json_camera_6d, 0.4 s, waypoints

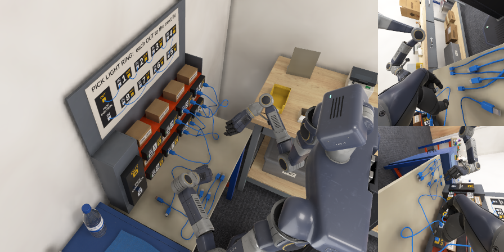R 196 19 1463, -61 25 75, -46 66 -59, 22, tips 15 21 124, 15 73 125, 7 44 74, -10 40 66, -21 39 60. L 52 229 1342, -17 4 99, -98 14 -17, 17, tips 15 -24 124, 16 -70 126, 6 -43 74, -10 -40 66, -21 -39 59. Base. Camera 1280, 1 -65 -76
{"right": {"position": [0.196, 0.019, 1.463], "rotation": [0.647, 0.706, 0.289, -0.459, 0.663, -0.592], "gripper": 0.022, "thumb": [0.015, 0.021, 0.124], "index": [0.015, 0.073, 0.125], "middle": [0.007, 0.044, 0.074], "ring": [-0.010, 0.040, 0.066], "little": [-0.021, 0.039, 0.060]}, "left": {"position": [0.052, 0.229, 1.342], "rotation": [0.146, 0.989, -0.012, -0.975, 0.142, -0.170], "gripper": 0.017, "thumb": [0.015, -0.024, 0.124], "index": [0.016, -0.070, 0.126], "middle": [0.006, -0.043, 0.074], "ring": [-0.010, -0.040, 0.066], "little": [-0.021, -0.039, 0.059]}, "base": [0.000, 0.000, 0.000]}

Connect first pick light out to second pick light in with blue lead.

{"right": {"position": [0.197, 0.019, 1.463], "rotation": [0.646, 0.706, 0.289, -0.459, 0.663, -0.592], "gripper": 0.022, "thumb": [0.016, 0.021, 0.124], "index": [0.015, 0.073, 0.125], "middle": [0.007, 0.044, 0.074], "ring": [-0.010, 0.040, 0.066], "little": [-0.021, 0.039, 0.060]}, "left": {"position": [0.058, 0.278, 1.350], "rotation": [-0.223, 0.971, -0.082, -0.965, -0.208, 0.161], "gripper": 0.017, "thumb": [0.014, -0.024, 0.124], "index": [0.015, -0.070, 0.125], "middle": [0.006, -0.044, 0.074], "ring": [-0.010, -0.040, 0.065], "little": [-0.021, -0.039, 0.059]}, "base": [0.000, 0.000, 0.000]}
